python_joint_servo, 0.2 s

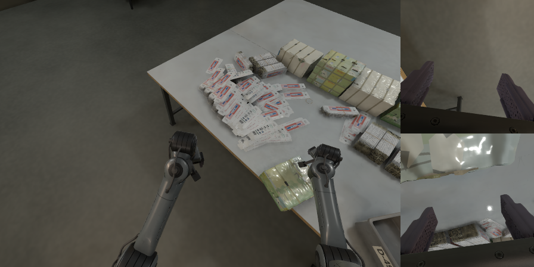R joints -3 20 24 87 23 -75 34, 382 -655 138, 9 -49 -87, 98 20 -1, 94. L joints 21 -9 -35 92 11 -115 26, 462 -20 252, 0 0 -100, 0 100 0, 94. Torso joints 556. Base. Camera 225 -15 913, 49 -12 -86, -23 -97 0
right.servo_j([-0.048, 0.344, 0.425, 1.517, 0.394, -1.301, 0.593])
right.gripper.move(0.094)
left.servo_j([0.367, -0.162, -0.607, 1.609, 0.193, -2.008, 0.446])
left.gripper.move(0.094)
torso.move(0.556)
base.move(0.000, 0.000, 0.000)

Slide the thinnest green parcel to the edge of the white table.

right.servo_j([-0.046, 0.341, 0.426, 1.510, 0.393, -1.291, 0.594])
